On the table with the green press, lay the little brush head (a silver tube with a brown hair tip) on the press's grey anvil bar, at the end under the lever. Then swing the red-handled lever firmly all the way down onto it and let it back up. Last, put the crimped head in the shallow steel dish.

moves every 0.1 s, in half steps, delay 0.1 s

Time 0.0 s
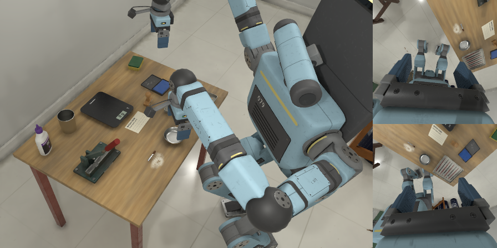C549 R493685513500600500470500595094e554635592 L513699417500600500470500595094e564668332

hold
R500506500 L500506500
R500518500e500518500 L500518500e500518500
R500534500e500536500 L500534500e500534500
R500546500e500544500 L500546500e500544500
R498552500e498544500 L498552500e498548498
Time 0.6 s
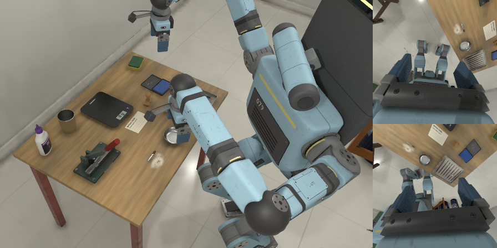C549 R493692513500600500470500595094e554642592 L513706417500600500470500595094e564675332

R500548500e498542500 L500548500e498546498
R500540500e500540500 L500540500e500540500
R500536500e500540500 L500536500e502538500
R500534500e502540500 L500534500e502536500
R500524500e504534498 L500524500e502530502
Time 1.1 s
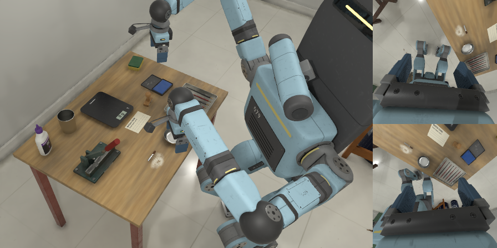C549 R493704513500600500470500595094e554653592 L513718417500600500470500595094e564686332

hold
R502500500
hold
hold
R498502500
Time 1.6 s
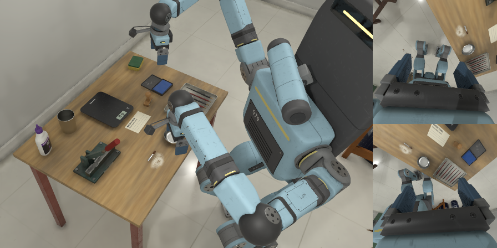C549 R493705513500600500470500595094e554655592 L513719417500600500470500595094e564688332

L500502500
R500500502
R501498506
R499498512498502500500
R498498518498504502500
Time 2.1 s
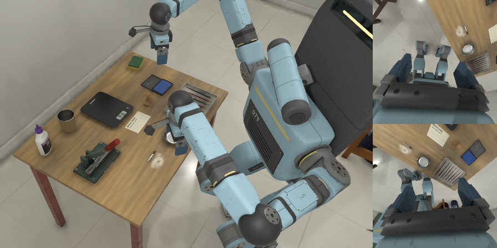C549 R493705514500600500470500596094e555656593 L513719417500600500470500595094e564688332

R499498524498506502500e518504516
R500496530496506502500e522504520
R500496534496506502500e523510525
R501498540496506500500e523514527
R501498544494508501500e528518531
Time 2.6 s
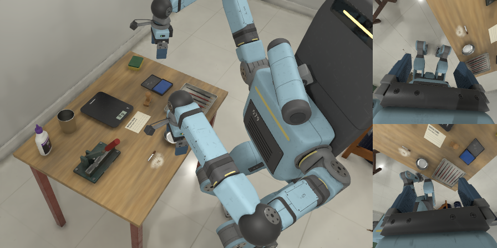C549 R493704523498600496476503597094e560658600 L513719417500600500470500595094e564688332

R502500548494508503500e530520533
R504502550494508503500e531524537
R504504552492510501500e532528536
R504508552490510501500e533532538
R506510552490508501500e533538540
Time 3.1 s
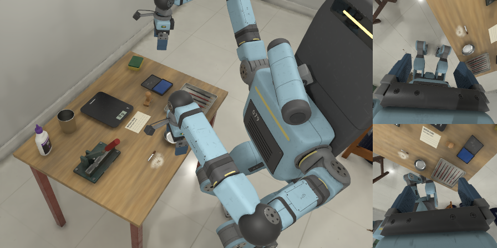C549 R494705537496599489484510598094e569666610 L513719417500600500470500595094e564688332

R508514551490506501500e531542539
R508518549490506499500e529548539
R507522545488506499500e527552537
R507528539486506500500e523558538
R508532533486504500500e518562536
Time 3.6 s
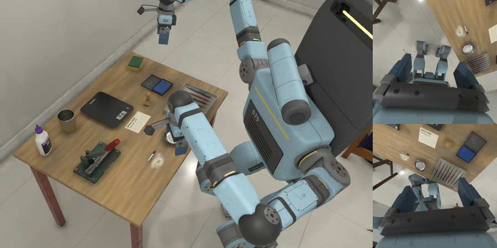C549 R496710550494597477490522597094e577680621 L513719417500600500470500595094e564688332

R507534527486502498500e514564533
R506538519486500498500e507568527
R503540512486496498500e501570524
R502540502486494498500e492572521
R501540490486494500500e486572516
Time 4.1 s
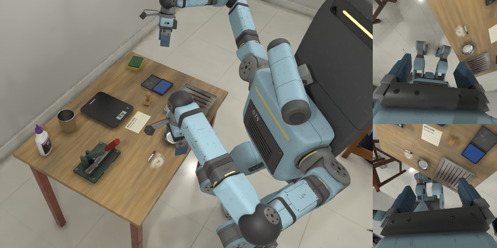C549 R497721555497593463489537592094e578700629 L513719417500600500470500595094e564688332

R500540480486492500500e479572511
R499538472488488497500e470570505
R498536462488486499500e464566500
R498534452488484499500e457564497
R498528446490482499500e450556490
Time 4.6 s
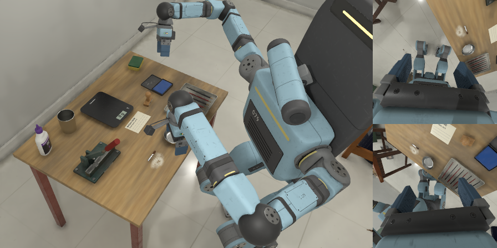C549 R497731546502587451479548585094e570719630 L513719417500600500470500595094e564688332

R499524440492480501500e446548484
R500520434494478503500e441542481 Le500500500
R502514429494478503500e437534477
R505510421496476504500e430526470
R507508421499476506500e432516466
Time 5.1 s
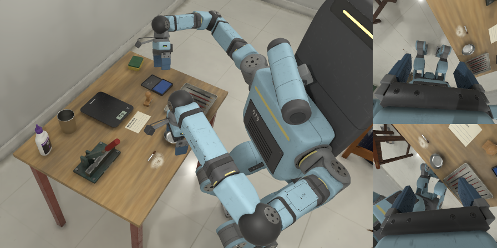C549 R497736527511585448461552576094e553730623 L513719417500600500470500595094e564688332

R509504426501476506500e438504467
R514500428503476506500e435496461
R516498430505476507500e437488459
R516498432507478509500e441480461
R519496435507478509500e445474460
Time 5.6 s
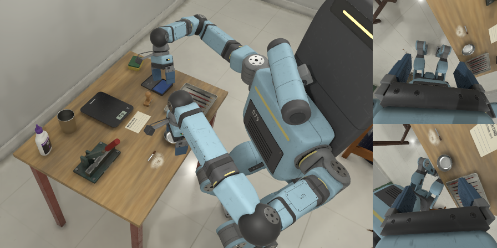C549 R501736505517588456440544566094e535728613 L513719417500600500470500595094e564688332

R521494441509478509500e451470459 Le502498498
R520496447509480511500e457462461
R520496451511482511500e461458462
R521496455511482511500e463458458
R520496461511482511500e469456461
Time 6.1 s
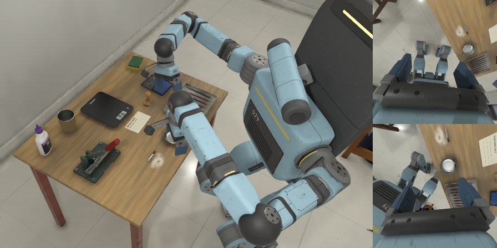C549 R507735492515593467425532558094e523717601 L513719417500600500470500595094e564688332

R516498468514484512500e476450467
R515498472514486512500e480448466
R515498474513488511500e482452466
R514498478511490511500e488452469
R510498485511492511500e493454473
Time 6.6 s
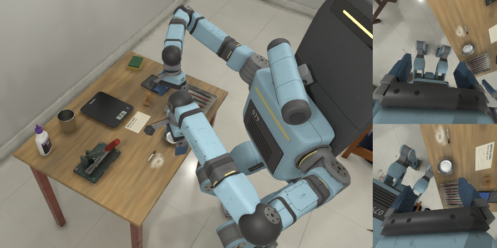C549 R511735484507598482415515550094e518704592 L513719417500600500470500595094e564688332

R509498489511492509500e493462473
R509498489511492507500e495462478
R507500491509494507500e497466478
R505500493509496507500e500468484
R504500496509496507500
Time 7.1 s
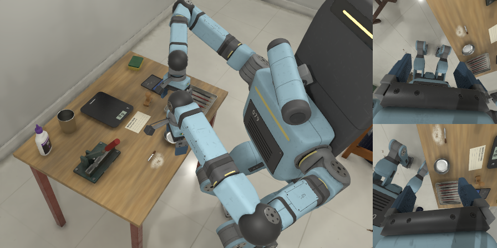C549 R513735482501600491411505546094e517694586 L513719417500600500470500595094e564688332

R502498498507496505500e501478488
R502498498504498504500
hold
R502500500502500502500e502490498
hold
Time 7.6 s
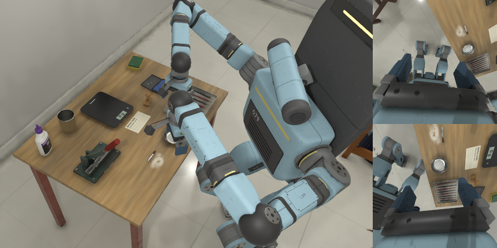C549 R513734481498600495411500545094e517689583 L513719417500600500470500595094e564688332

hold
hold
R494516499500500500496
R487536495500500500486
R479562494
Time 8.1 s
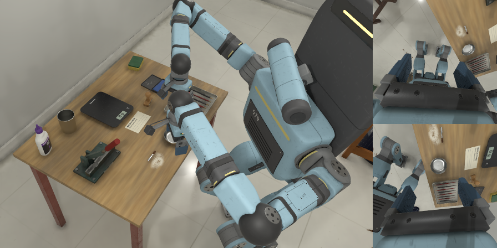C549 R512740481498600496411500545080e516691583 L513719417500600500470500595094e564688332

R473586491500500500487e481532490
R467604490e478538484
R462614488500498500487e474546483
R462620488e471552479
R463622490498500502491e475550477
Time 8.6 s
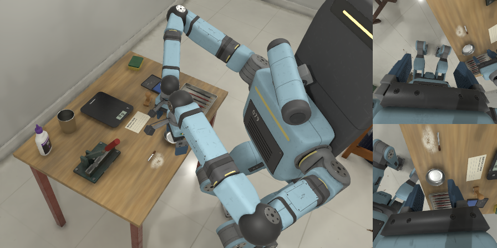C549 R503767478498600496410500544053e509703578 L513719417500600500470500595094e564688332

R469616492
R475608491
R483594494500500500500
R490576497e488532483
R496552498
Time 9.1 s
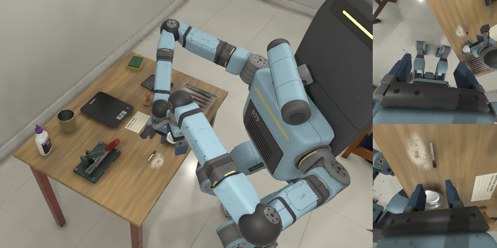C549 R497795476498600496410500544044e504715572 L513719417500600500470500595094e564688332

R498532498500500502497
R500516500
hold
hold
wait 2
R498514496500502500494
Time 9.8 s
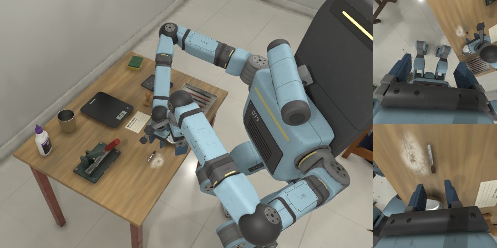C549 R497799476497600496410500544041e503717571 L513719417500600500470500595094e564689333

R495528491500504500488
R495538489
R495542491500502500500
R495536493
R500528496e495508491
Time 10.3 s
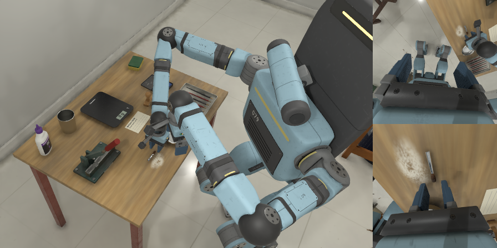C549 R495808474497600496411500546029e501723567 L513719417500600500470500595094e564689333

R500514500
R500504500
hold
hold
R500500500500500500497
R500498500500502500471
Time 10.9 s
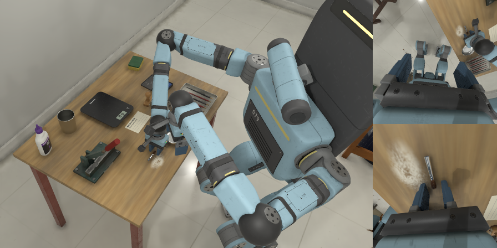C549 R495811473497600496411500546029e501723566 L513719417500600500470500595094e564688332

hold
hold
hold
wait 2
R500484500
R498466500
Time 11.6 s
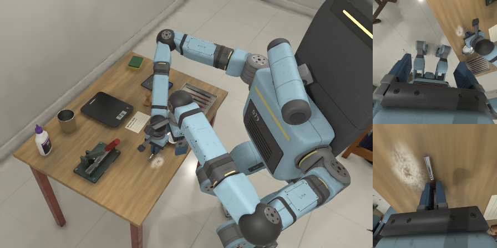C549 R495809473497600496412500547009e501722567 L513719417500600500470500595094e564688332

R488442497500510500500
R475422493500522500500e505462507
R452414488500542500500e504456500
R427416482500564500500e501458488
R409422479500580498500e495466476
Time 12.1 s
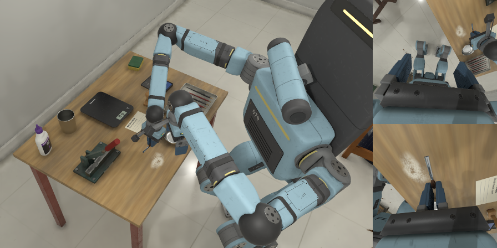C549 R485789471496600497431500573009e502713567 L514719417500600500470500595094e564689332

R401426477500588500500e492468467
R399432478500590502500e489474455
R399432478500590502500e490470451
R399430478500588500500e489470443
R398432476500590502500e491474437
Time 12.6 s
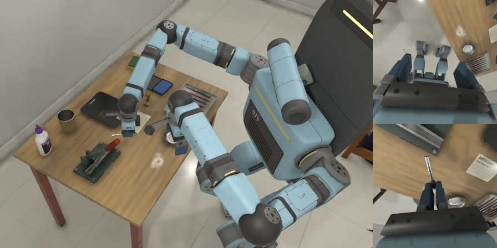C549 R460771465495600500502500600009e499704554 L513719417500600500470500595094e564688332

R401440465500592502500e488480419
R406448451500594502500e488486401
R415464427500594502500e489496374
R429482410500592502500e495510358
R443498406500584502500e503524353
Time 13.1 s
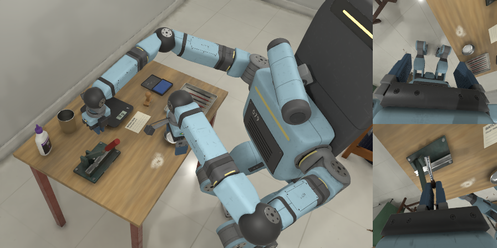C549 R434757451498600504579499561009e497702524 L513719418500600500470500595094e564688332

R451508411500576502500
R458520416495574505500
R464542418483580508500
R471564429477578509500
R482578450476566505500
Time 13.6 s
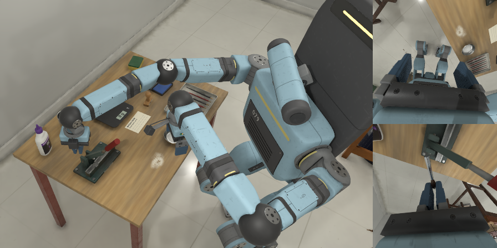C549 R423762427497600497599502488009e502716491 L513719417500600500470500595094e564688332

R488580467480550502500
R494574481486532502500e496532502 Le500500500
R499560490492518501500
R502542500498508500500
R502528502500502500500
